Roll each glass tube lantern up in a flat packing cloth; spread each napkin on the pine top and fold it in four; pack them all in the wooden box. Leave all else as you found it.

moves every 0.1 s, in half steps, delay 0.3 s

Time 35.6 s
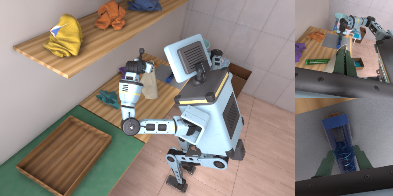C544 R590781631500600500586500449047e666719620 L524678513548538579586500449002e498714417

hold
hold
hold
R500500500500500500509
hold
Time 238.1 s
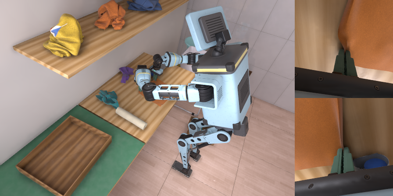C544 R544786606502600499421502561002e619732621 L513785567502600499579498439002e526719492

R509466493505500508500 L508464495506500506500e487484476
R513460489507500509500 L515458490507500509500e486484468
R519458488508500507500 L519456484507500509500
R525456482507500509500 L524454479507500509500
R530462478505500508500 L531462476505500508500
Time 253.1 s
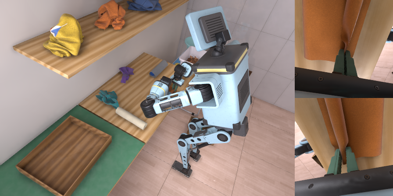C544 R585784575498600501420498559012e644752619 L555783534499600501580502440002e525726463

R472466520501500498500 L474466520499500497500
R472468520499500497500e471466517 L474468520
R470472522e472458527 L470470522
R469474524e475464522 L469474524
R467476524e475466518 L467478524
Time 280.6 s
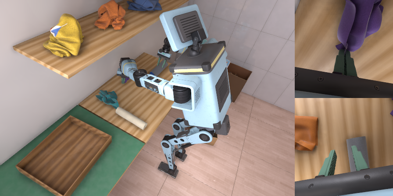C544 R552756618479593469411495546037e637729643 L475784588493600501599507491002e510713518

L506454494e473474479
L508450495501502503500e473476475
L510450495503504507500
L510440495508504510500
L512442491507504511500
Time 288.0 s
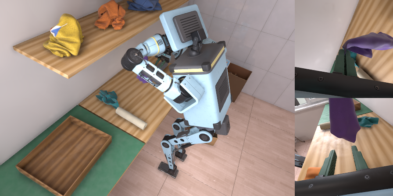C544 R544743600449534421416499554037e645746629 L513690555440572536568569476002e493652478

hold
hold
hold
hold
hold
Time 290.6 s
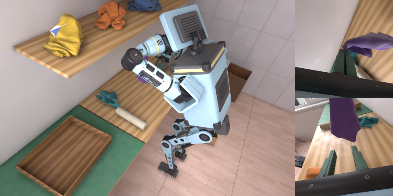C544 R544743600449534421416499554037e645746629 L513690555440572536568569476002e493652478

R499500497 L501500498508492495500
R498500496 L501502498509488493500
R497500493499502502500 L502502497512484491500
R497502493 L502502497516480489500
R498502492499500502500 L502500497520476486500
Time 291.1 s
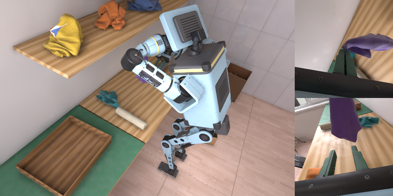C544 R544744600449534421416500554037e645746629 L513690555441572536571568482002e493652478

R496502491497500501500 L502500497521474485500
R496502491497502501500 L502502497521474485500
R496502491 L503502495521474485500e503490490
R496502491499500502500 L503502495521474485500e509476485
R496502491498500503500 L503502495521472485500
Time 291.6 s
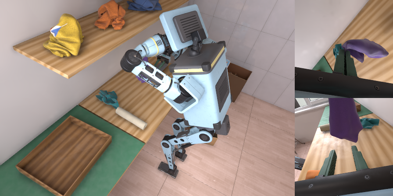C544 R543744597448532421416500555037e645747628 L514690554443574536580559508002e492654478

R496502491496502502500 L502502497522474483500
R496502491 L500502496522474483500
R496500491 L500502496521474485500
R496502491499500502500 L503502495521472485500
R496502491 L505500496521472485500
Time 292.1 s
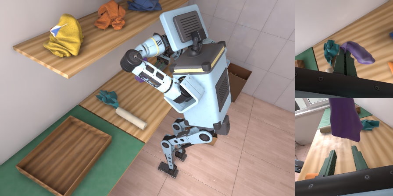C544 R542744595446529421417500556037e645749626 L514691553445575537582541539002e493652476

R496502491497502501497 L502500497521474485500e499502495
R496502491497502501500 L502502497521474485500
R496502491 L502502497521474485500
R496502491496500502500 L502502497519472484500
R496500491 L502500497519472484500
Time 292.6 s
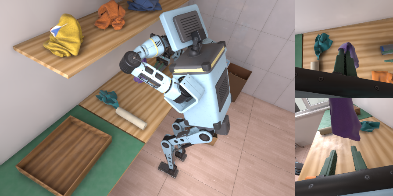C544 R541745592445528421418500557034e644750625 L515691552447576538574519565002e491654474

R498502492499502502500 L502502497519474484500
R498502492499502502500 L502502497519472484500
R496502491 L501500498519472484500
R496502491497500501500 L501500498519472484500e500500496
R496502491497502501500 L501502498519472484500
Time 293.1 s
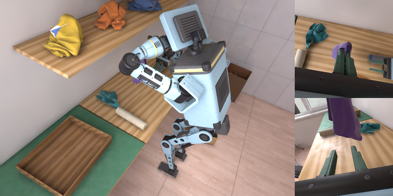C544 R540745590444526421418500557034e644752623 L515692550449577539556495583002e490656473

R496502491497502501500 L501500498519472484500
R496502491499500502500 L501500498518472483500
R496502491499500502500 L499500497518472483500
R496502491499502502500 L499500497516472484500
R496502491496502502500 L501500498518472485500
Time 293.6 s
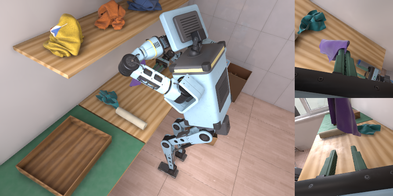C544 R539746587443523421419500558034e644753622 L516692550451578539529472592002e490657473

R498502492 L503502499519472484500
R496500491 L501502498518472483500
R496500491499500502500 L499500497518472483500
R496502491498502503500 L501500498519472484500
R496502491497502501500 L501500498519472484500e500500493
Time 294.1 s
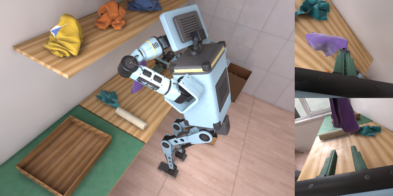C544 R538747585442521421419500559034e644755620 L516692549454579540499455589002e489659472

R496500491 L501500498516472484500
R498502492499500502500 L501500498516474484500
R498502492 L501502498515478486500
R497502493497502501500 L501500498512482488500
L500500500508484491500
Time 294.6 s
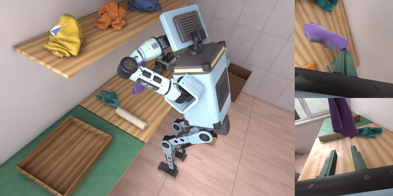C544 R537747582442519421420500559034e643756618 L516692549456580541466443575002e488661471

R499500497 L500500500506488494500
R499500497 L500500500505494496500
hold
hold
L500500500500498500500
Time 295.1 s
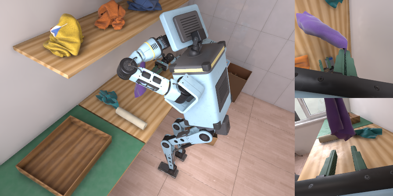C544 R536747581441518421420500560034e643757617 L516692549457580542453441565002e488662470

hold
hold
hold
hold
hold
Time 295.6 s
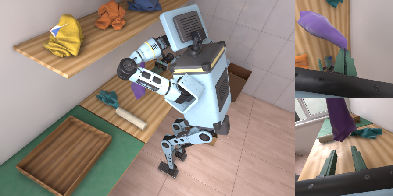C544 R536747581441518421420500560034e643757617 L516692549457580542452441564002e488662470

hold
hold
hold
hold
hold
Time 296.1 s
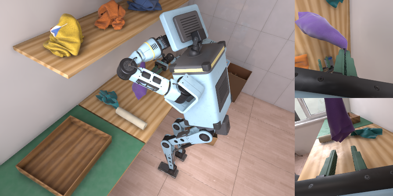C544 R536747581441518421420500560034e643757617 L516692549457580542452441564002e488662470

hold
hold
hold
hold
hold
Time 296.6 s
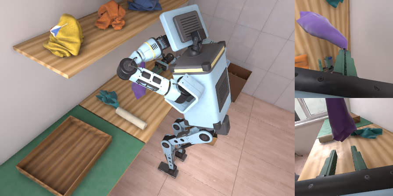C544 R536747581441518421420500560034e643757617 L516692549457580542452441564002e488662470

hold
hold
hold
hold
hold
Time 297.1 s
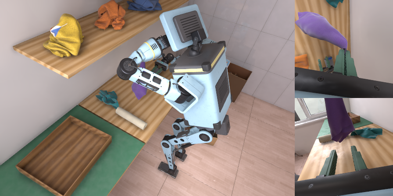C544 R536747581441518421420500560034e643757617 L516692549457580542452441564002e488662470

hold
hold
hold
hold
hold
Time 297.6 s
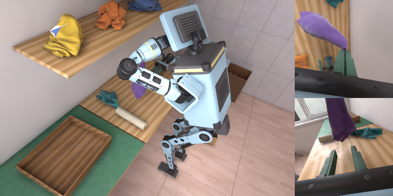C544 R536747581441518421420500560034e643757617 L516692549457580542452441564002e488662470

hold
hold
hold
hold
R500500500499500502500 L500500500499502502500
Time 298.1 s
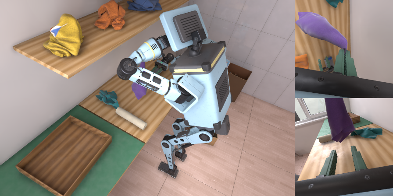C544 R536747581441518421420500560034e643757617 L516692549457580542452441564002e488662470

L500500500499504502500
R498498499499500502500 L500500500496508502500
R498498496497498501500 L500500500495510504500
R498498496496498502500 L500500500493512508500
R498496496496500502500 L500500500492514509500
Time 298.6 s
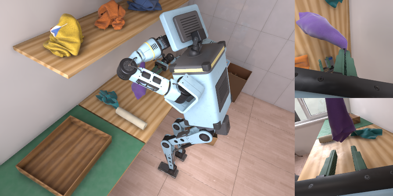C544 R536747581441517421420500560034e643757617 L516692549457580542454441566002e488662470

R499494495495500504500 L500500500490518508500
R497494493495498504500 L500500500489520510500
R497496493495498504500e493512484 L500500500489520510500
R496496495495500504500 L500500500489520510500
R497496493493500503500 L500500500489520510500
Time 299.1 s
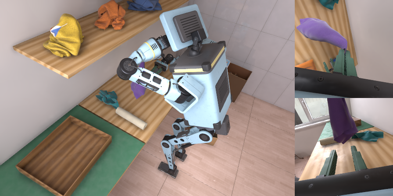C544 R536746580441512420420500559034e643758615 L516692549457580542468443576002e488662470

R497494493493500503500 L500500500488522512500
R498496496495498504500 L500500500488522512500
R498496496495498504500 L500500500489520510500
R497494493495500504500 L500500500489520510500
R497494493495500504500 L500500500488520512500
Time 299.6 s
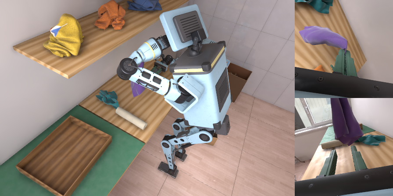C544 R535745578441506419419500559034e641760612 L516692549457580542490449586002e488662470

R497494493495498504500 L500500500488520512500e504490498
R496496495493498503500 L500500500489520510500
R498496496493500503500 L500500500490520508500
R498496496495500504500 L500498500490518508500
R498498496 L500500500491514507500
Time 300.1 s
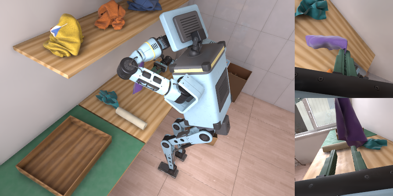C544 R534743576442500418418500558034e640762610 L516692549457580542511459590002e488661470

R499498497496498502500 L500500500494510506500
R499498497 L500500500497508505500
L500500500498506503500
hold
hold
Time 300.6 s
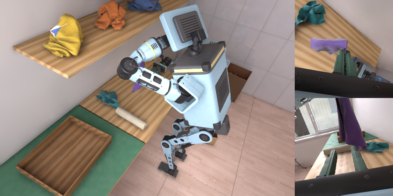C544 R533743576443495418418500557034e639763608 L516692549457580542526466591002e488660469

hold
hold
hold
hold
hold
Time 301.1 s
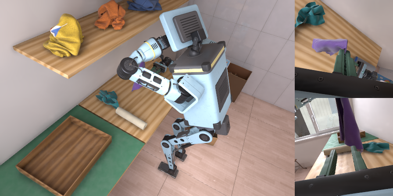C544 R533743575443495418418500557034e639763607 L516692549457580542528467590002e488660469

hold
hold
hold
hold
hold
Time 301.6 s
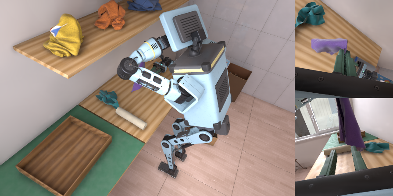C544 R533742575443495418418500557034e639763607 L516692549457580542528467590002e488660469

hold
hold
hold
hold
hold
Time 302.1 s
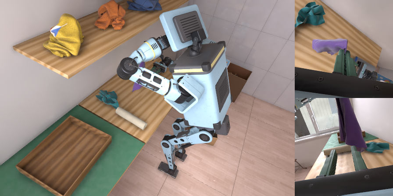C544 R533743575443495418418500557034e639763607 L516692549457580542528467590002e488660469

hold
hold
hold
hold
hold
